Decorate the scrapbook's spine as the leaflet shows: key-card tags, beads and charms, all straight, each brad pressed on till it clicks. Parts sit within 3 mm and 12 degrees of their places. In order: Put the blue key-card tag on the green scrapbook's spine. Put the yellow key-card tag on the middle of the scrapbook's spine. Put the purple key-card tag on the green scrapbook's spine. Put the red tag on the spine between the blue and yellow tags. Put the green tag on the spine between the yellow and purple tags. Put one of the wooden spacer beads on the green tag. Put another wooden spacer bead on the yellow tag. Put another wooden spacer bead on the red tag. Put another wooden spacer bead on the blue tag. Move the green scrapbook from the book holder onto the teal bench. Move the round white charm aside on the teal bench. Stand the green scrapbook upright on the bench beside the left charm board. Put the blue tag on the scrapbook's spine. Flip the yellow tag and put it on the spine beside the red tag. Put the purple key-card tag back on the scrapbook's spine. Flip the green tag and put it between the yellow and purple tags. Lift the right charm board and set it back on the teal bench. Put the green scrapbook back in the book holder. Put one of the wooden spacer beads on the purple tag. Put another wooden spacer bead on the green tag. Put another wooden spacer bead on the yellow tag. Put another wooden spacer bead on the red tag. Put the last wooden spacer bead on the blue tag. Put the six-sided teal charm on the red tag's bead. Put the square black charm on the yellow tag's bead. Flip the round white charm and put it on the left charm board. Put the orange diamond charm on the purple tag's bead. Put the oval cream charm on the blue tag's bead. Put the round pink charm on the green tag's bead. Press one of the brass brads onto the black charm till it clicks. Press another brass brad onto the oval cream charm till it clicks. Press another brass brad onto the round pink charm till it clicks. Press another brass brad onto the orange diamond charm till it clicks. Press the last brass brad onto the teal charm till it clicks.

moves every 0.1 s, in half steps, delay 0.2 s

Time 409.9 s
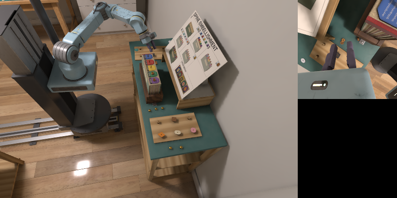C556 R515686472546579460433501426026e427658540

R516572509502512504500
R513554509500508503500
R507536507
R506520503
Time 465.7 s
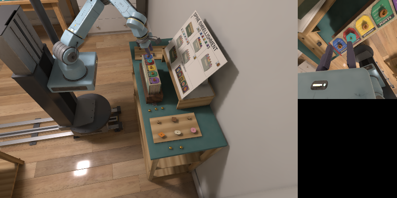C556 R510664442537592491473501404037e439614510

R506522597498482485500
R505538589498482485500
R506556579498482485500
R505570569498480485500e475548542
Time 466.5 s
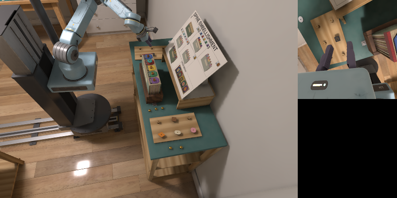C556 R513680479557582501499501400037e422628532

R501570531500490492500e500552521
R500558524500494494500e499544516
R501540517e499528510
R502526510e503522506
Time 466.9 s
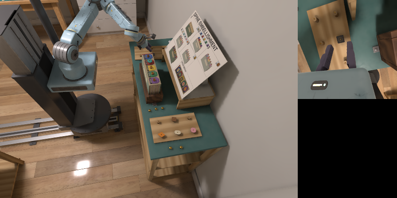C556 R513697487563577505508500400037e422640538

R499512504
hold
R500500500
hold
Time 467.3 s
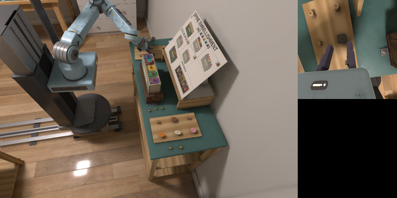C556 R513704490564577506509500400037e421645539

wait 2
R516512501500496500500
R528524502
R528532502500496500500
R519528503
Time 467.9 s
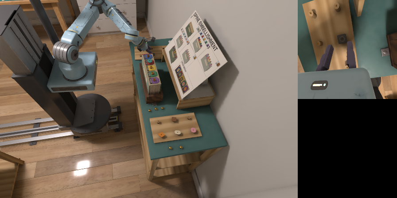C556 R515705490564577506511500401037e423646539

R509518505
R502508507
R500502506
hold
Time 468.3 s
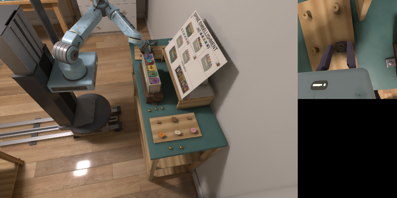C556 R519710491564577508512500401037e427650538

hold
R499500499500500500484
hold
hold
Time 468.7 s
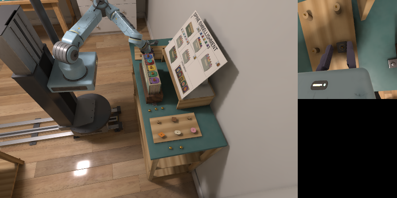C556 R519711491564577508512500401037e427650539

hold
R500498500500500500492
hold
R500496500
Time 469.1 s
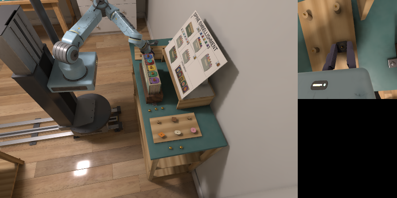C556 R519711491564577508512500401025e427650539

R500484497500500500504
R498464493
R496442480e498458487
R496426469500498500500e502446480
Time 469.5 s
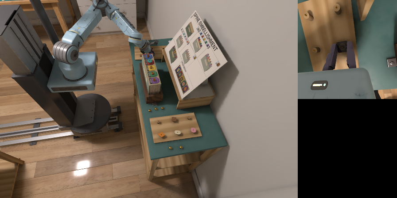C556 R519709491564577508512500401025e426649538

R495414458e506438473
R494406451501498501500e506432467
R493410448e508436464
R493410439500498500500
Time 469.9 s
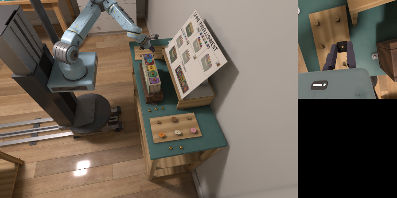C556 R518693485564576508513500401025e426637534

R491422430500496500500
R491434418
R490452410500498500500e533456446
R489466403e541466443
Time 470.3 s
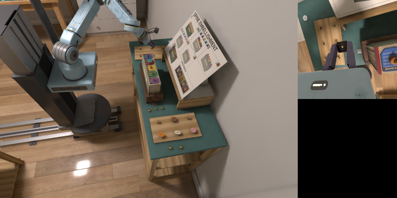C556 R516674471563577510516500401025e429623525

R487480396500498500500e547468434
R487490393500496500500e552472428
R487500396
R487502401
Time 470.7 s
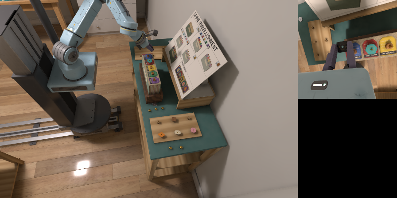C556 R514666450563577511517500402025e437614512

R489504414499498501500
R491506430
R495510452500500500500e528502463
R497510470
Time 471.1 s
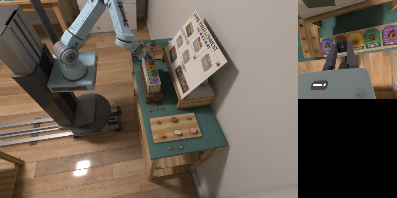C556 R511666429563577512519500402025e447609496

R498508487
hold
hold
hold
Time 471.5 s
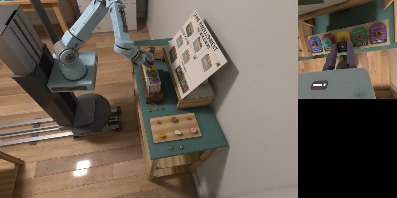C556 R510668421563577512519500402025e452610490

R513502504
R526502507
R524508506
R511510502
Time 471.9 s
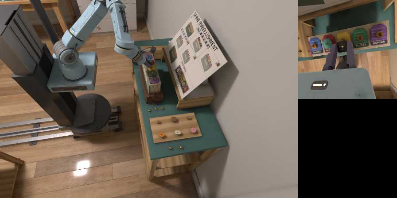C556 R512668422563577513519500402025e452610490

R504512501
R501512501
R500514500
R499516499
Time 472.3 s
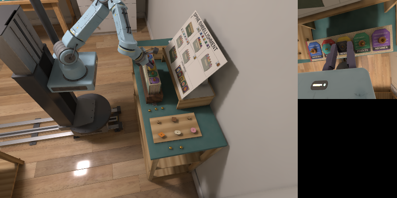C556 R514671423563577512519500402025e453612490

R500512500
hold
R500500500
hold
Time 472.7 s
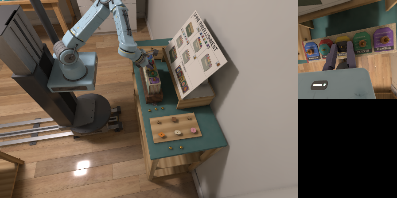C556 R514673423563577512519500402025e455613490

R500500500500500500510
R500500500500500500507
hold
hold
R500498500
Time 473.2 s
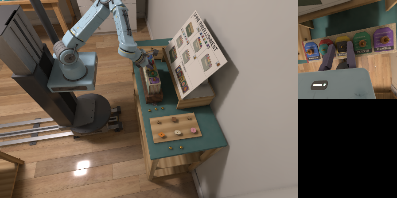C556 R514673422563577512519500402032e455613490

R501482499
R503466500
R510462525e480492519
R520466556500500497500e471500544
R527478587500500497500e463508561
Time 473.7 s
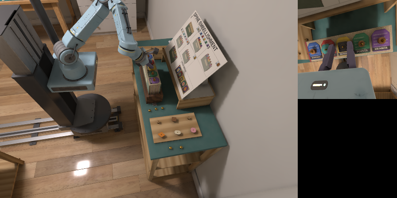C556 R515669422563577512519500402032e453611490

R530488598500502497508e462514568
R532496605501502496500e461520570
R532498605501502496500e462524565
R530500601501502496500e463526561
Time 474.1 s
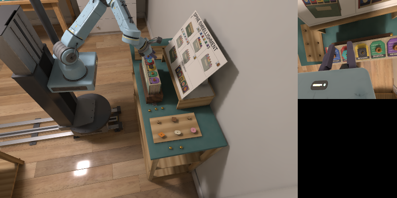C556 R520664439564576512519500402032e446612502

R532500602500502494500e464528557
R532500605500502494500e466530553
R530502603501502496500e468534550
R530508603501502496500
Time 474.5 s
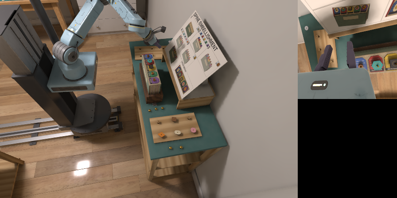C556 R527664461567573511517500401040e438618515

R531514599500502494500
R530520598501502493500
R530528601e483550539
R528538594501502496500
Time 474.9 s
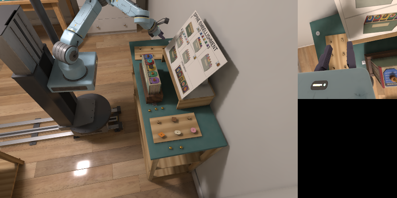C556 R534666484570571510515500401040e431626525

R527548589501502496500
R524558584500502494500
R525566577500502494500
R523574573501502496500e497572524
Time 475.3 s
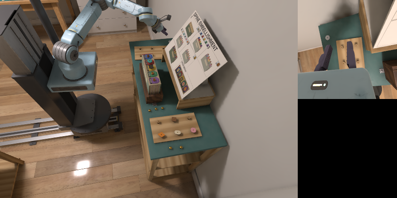C556 R540674505572569510513500401040e429637533

R520576567501500496500e501574520
R519580566501500496500e505572515
R517578559
R515570552500500497500
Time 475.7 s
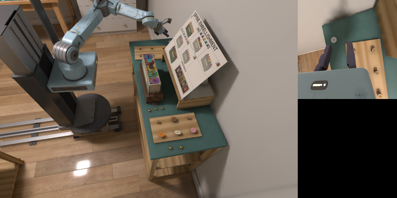C556 R545689521575566509512500401040e428652538

R513554542500500497500
R508540529
R505524518
R503510508
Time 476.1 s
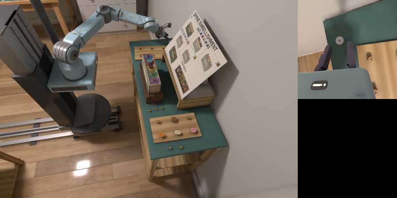C556 R549704533576565508511500401040e429664540

hold
hold
hold
R514512502
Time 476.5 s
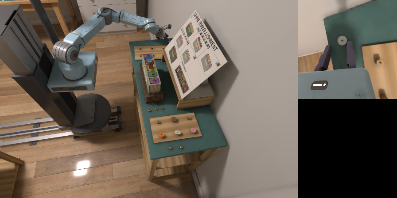C556 R549708535576564509511500401040e430667540

R529526504
R528532502
R519528503
R509518505e508524497
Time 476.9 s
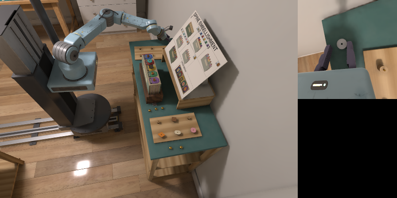C556 R553711536576564509511500401040e433669538

R503510508
hold
hold
R499502501500500500486
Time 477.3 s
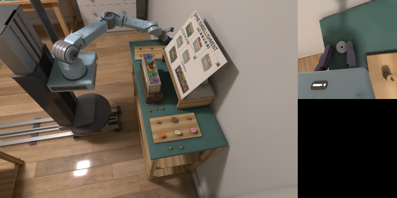C556 R555714537576564509511500401039e435673537

hold
hold
hold
R501500499500500500494
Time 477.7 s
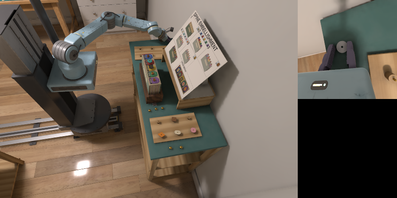C556 R555714537576564509511500401029e435673537

R500488500
R500472500
R500452500
R500442500
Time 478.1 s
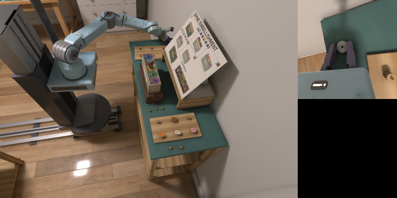C556 R555713537576564509511500401028e435672537

R500442500
R500452500
hold
hold
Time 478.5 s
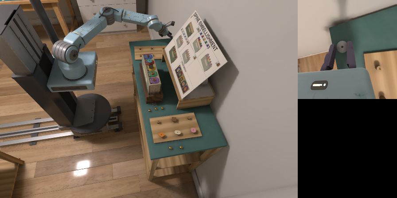C556 R555701537576564509511500401028e434665537

R500504500
R500502500
hold
hold
R491496498507508501500
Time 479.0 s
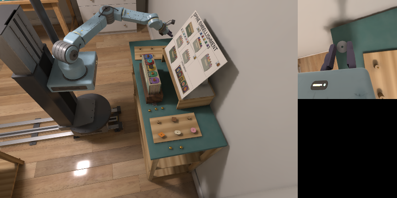C556 R555700537576564509511500401028e434663537

R480494498516514504500
R472490498523518505500
R470488497526522505500
R469488499526522505500
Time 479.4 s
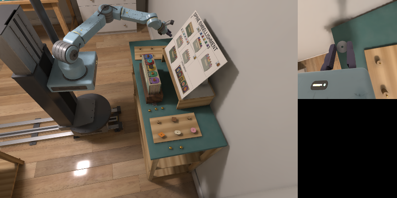C556 R552699537576565509504509400028e433661538

R467488497527522506500
R466488499527524506500
R466486499527524506500
R466488499527522506500e471472506
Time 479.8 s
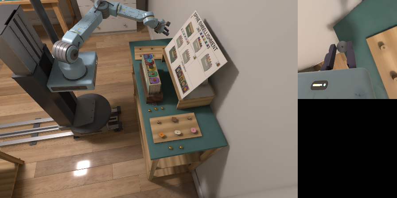C556 R545696536575566510487529405028e427654540

R467488494529524504500e473476505
R467488497529524504500
R467488497527524506500
R466488499527522506500
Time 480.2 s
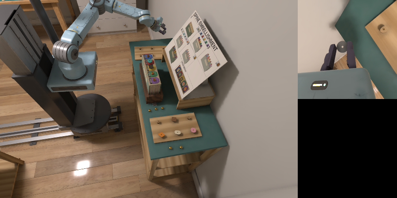C556 R538693536574566510469547417028e420648541

R466488499529524504500
R467488497529524504500
R467488497527522506500
R467488497527522506500e474470495
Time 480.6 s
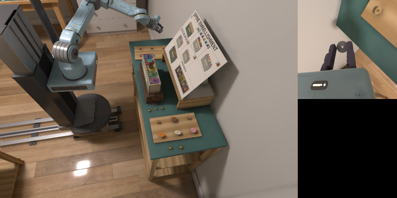C556 R530691535574567511454562436028e414640541

R467488497527524506500e474472495
R469490499529524504500e473470494
R470492497527522503500e477470493
R469496499529522504500e477472493
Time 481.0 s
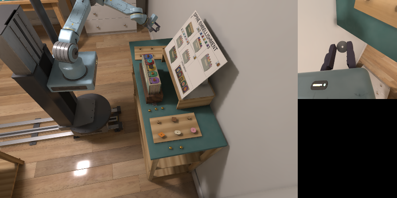C556 R523688535573567513442571459028e408633540

R469498499529522504500e477474493
R472500498529522504500e481476491
R474500498529522504500e483480492
R474504498530522503500
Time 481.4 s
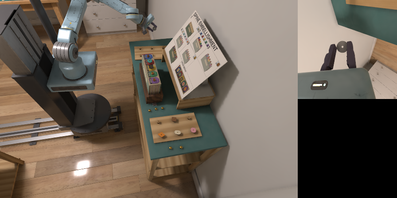C556 R516687534574566515435575486028e403627538

R473506500528520502500
R476508500528520502500
R477510498530520503500
R477512498530520503500
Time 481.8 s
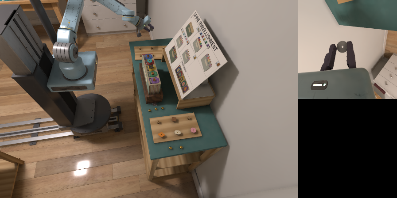C556 R510688534575564518434574513028e399623537

R476512500528520502500
R479512500530522500500
R479514500531522501500e481512509
R477514498530520503500
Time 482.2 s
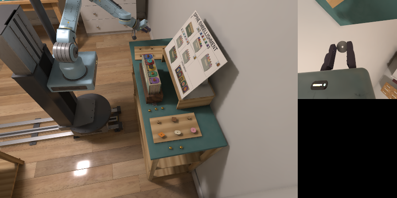C556 R505691534577561520437567540028e395622537

R479512497528520502500
R479512500530520500500
R479514500530520500500
R477514498530520503500
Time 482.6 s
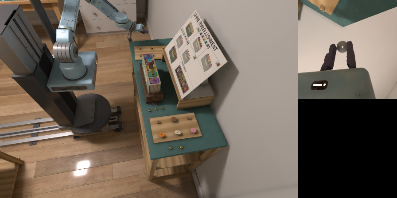C556 R501693533580557521445554563028e391624538

R477512498528520502500
R477512498530522500500
R477514498528520502500e479514508
R479514497530520503500e480512507
